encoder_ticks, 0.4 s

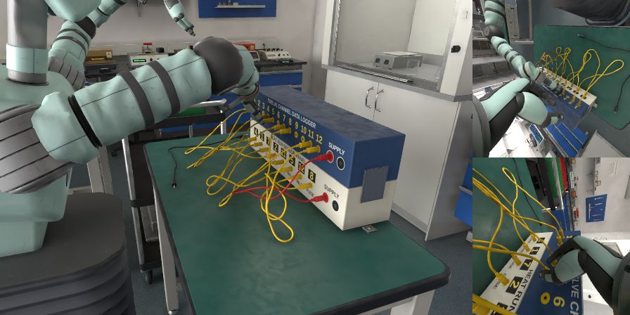R joints 121 20 -99 68 -99 34 164, 615 169 161, 54 -2 -84, 12 99 5, 8, tips 13 25 105, 13 54 105, 5 37 62. L joints 149 103 -97 102 -90 99 74, 464 350 402, 64 28 -71, 0 93 37, 8, tips 13 -25 105, 13 -54 105, 5 -36 63. Torso joints 177. Base. Camera 218 -733 458, 31 87 -39, 94 -34 -1
3429,2277,925,2823,917,2431,3912,8,13,25,105,13,54,105,5,37,62,3743,3217,950,3209,1025,3177,2888,8,13,-25,105,13,-54,105,5,-36,63,177,0,0,2048

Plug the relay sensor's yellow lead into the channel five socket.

3444,2287,930,2839,919,2443,3915,8,12,24,105,13,54,105,5,36,61,3743,3216,950,3209,1025,3178,2888,9,13,-25,105,13,-54,105,5,-36,62,177,0,0,2048
